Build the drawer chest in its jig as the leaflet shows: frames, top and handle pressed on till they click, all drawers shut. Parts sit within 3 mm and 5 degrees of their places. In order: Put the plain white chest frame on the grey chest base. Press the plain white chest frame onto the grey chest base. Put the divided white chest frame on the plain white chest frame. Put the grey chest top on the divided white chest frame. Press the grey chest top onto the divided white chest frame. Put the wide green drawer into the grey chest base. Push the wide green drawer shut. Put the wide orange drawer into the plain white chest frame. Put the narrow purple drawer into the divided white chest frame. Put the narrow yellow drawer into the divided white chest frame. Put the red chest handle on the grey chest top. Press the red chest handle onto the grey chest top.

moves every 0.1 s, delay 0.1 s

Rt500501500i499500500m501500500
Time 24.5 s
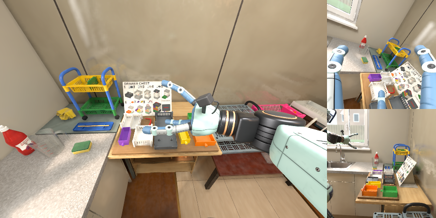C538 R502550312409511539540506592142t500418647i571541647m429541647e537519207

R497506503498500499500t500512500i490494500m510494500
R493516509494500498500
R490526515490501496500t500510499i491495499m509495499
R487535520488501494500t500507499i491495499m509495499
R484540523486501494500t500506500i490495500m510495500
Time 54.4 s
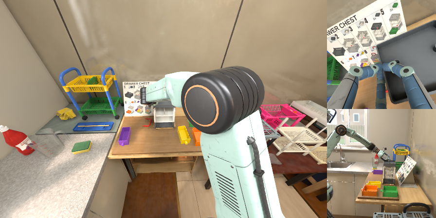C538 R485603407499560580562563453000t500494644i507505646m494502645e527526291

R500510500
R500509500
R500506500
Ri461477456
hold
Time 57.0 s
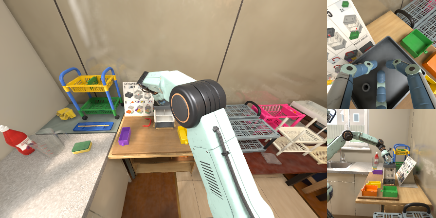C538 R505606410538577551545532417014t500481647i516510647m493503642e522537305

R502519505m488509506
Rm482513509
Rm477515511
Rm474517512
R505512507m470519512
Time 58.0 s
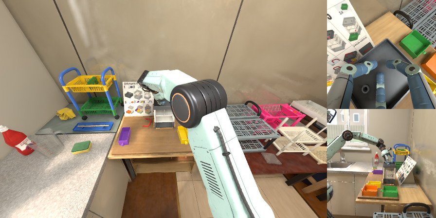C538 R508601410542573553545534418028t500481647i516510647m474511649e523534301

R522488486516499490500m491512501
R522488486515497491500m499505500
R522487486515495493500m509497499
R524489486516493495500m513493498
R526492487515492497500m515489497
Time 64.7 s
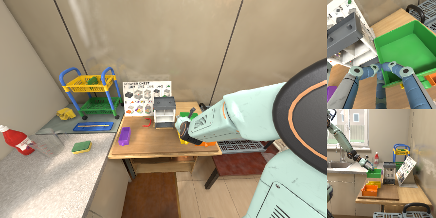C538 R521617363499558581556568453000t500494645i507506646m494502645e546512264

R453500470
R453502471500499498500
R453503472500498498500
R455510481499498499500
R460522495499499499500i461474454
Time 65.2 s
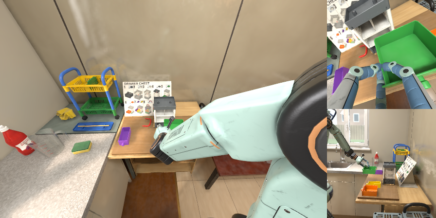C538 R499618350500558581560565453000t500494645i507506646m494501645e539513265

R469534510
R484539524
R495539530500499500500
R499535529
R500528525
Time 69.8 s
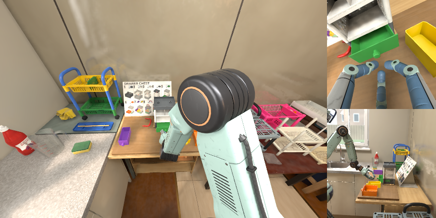C538 R508648367499558582563564456015t500484647i513508646m487508646e525529295

R501508506
hold
hold
hold
R499500509
R499500518
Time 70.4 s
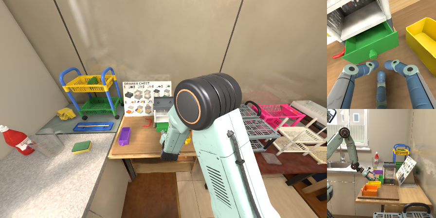C538 R509650369499558582563564456015t500484647i513508646m487508646e524531298

R499500524
R499499525
R499499522
R499500515
R500500508
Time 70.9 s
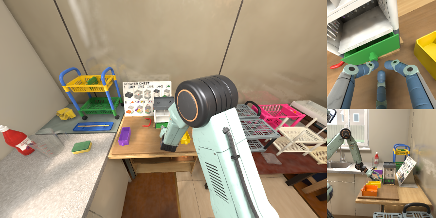C538 R508650382499558581563564455015t500485646i513508646m487508646e525533302

hold
R500499501
hold
R500499499t500494501i503501500m497502500
R505496493500498499500t500493501
R512491488500497497500t500493501
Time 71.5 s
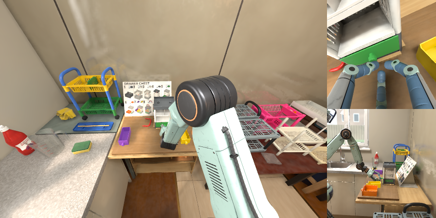C538 R508650382499558582563564456018t500483646i514508646m485508646e526532301

R525481491501494494500t500498500
R536472499502491491500t500501500
R542469503502489489500t500502500
R545470503502488489500
R546473503502488489500
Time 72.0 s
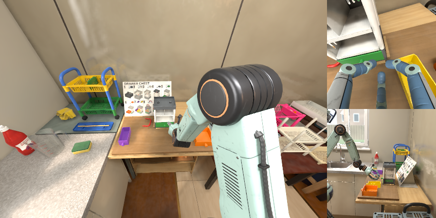C538 R525637380494556583578554469022t500480647i516509646m484509646e541522291

R547476503502488488500
R548478504502488487500
R548480504502488488500
R549481504502487488500
R549482503502487487500
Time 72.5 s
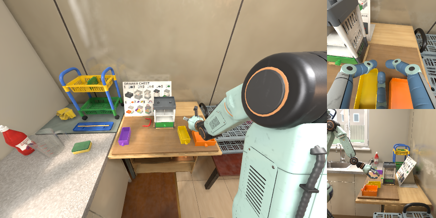C538 R551624382486555582593536491022t500481647i516509646m484509646e553517282

R548482504502487487500
R548482504502487487500
R549482503502487487500
R547483503502488488500
R543484503502489489500
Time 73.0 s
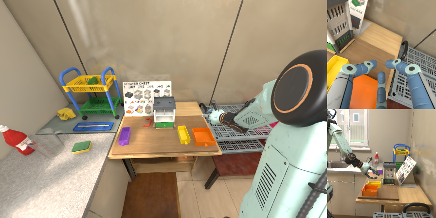C538 R580613384478556580598511519022t500481647i516509646m484509646e562517281

R537487502501491490500
R527490502501493493500
R518493502501495495500
R509497501
hold
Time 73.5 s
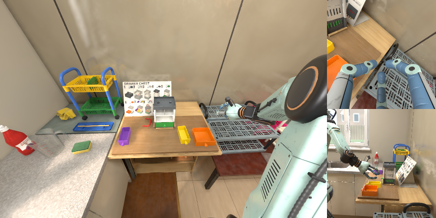C538 R594608385475557578595499531022t500481647i516509646m484509646e567518282

R500499500500500500500
hold
R500500500
hold
B500503497
B500509492
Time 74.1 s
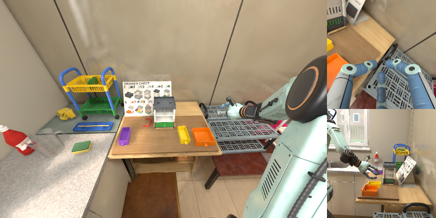C538 R594608385475557578595499531022t500481647i516509646m484509646e567518282

B500515487
B501520482
B501525478
B501529474
B502532471
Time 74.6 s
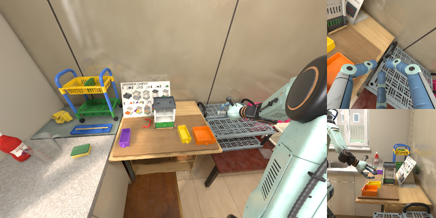C538 R593608385475557578595499531022t500481647i516509646m484509646e565518281

B502534469
B502534469
B502534469
B501532471
B501531472
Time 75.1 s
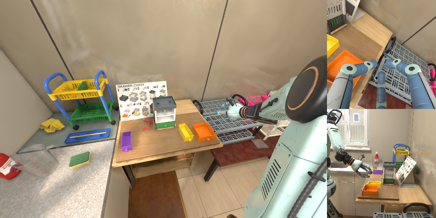C538 R594608385475557578595499531022t500481647i516509646m484509646e567518282

B501528475
B501523479
B501517484
B501512489
B500506495
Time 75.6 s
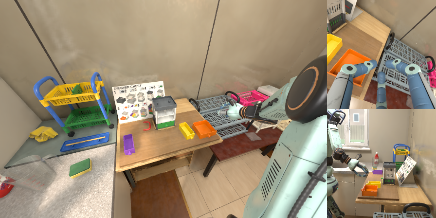C538 R594608385475557578595499531022t500481647i516509646m484509646e567518282

hold
hold
hold
hold
hold
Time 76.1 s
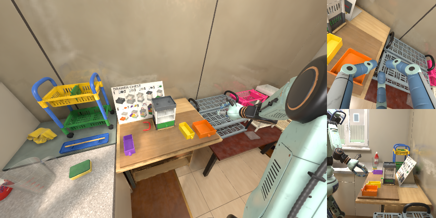C538 R594608385475557578595499531022t500481647i516509646m484509646e567518282

hold
hold
R500512500
R499526501
R499539501
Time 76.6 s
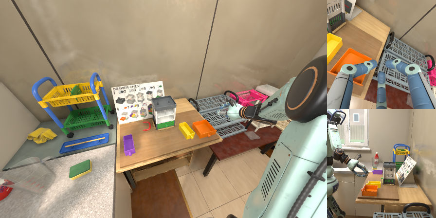C538 R593614385475557578595499531022t500481647i516509646m484509646e569520285

R499546501
R499546500
R499538500
R499530500
R499521500
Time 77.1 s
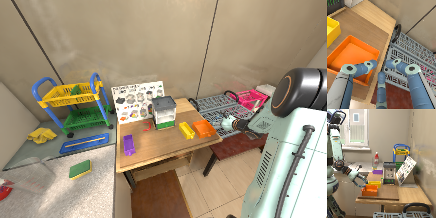C538 R593634385475557578595499531022t500481647i516509646m484509646e576529297

R500511500
R500503500
hold
hold
R500507500
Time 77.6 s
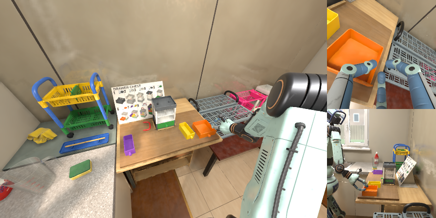C538 R593638385475557578595499531022t500481647i516509646m484509646e577530298

R500515500
R501518500499500501500
R501518500
R500515500
R499512500
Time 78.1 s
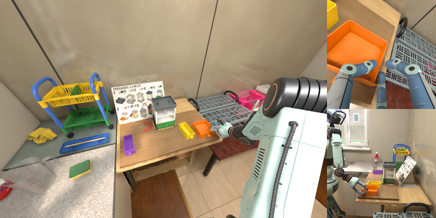C538 R593647385475557578595500531022t500481647i516509646m484509646e581535303

R500506500
hold
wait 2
Rt500505500i496498500m504498500
hold
Rt500506500i496498500m504498500
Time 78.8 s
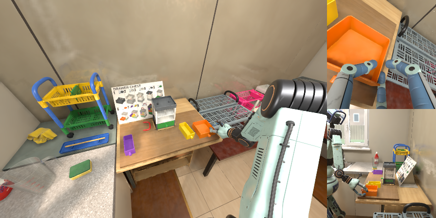C538 R593648385475557578595500531018t500483647i515508647m485509647e581536304

Rt500506500i496498500m504497500
Rt500506500i496498500m504497500
Rt500506500i496498500m504497500
Rt500501500i500499500m505497500
Rt500500499m506497500
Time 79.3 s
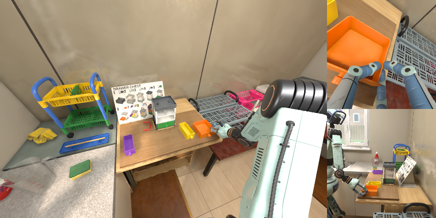C538 R593648385475557578595500531007t500490648i510506647m490506648e581536304

R500501500m506496499
Rt500518491i481489488m518489487
Rt500531480i466481471m531481469
Rt500535474i464479464m534478461
R500494500i465478464
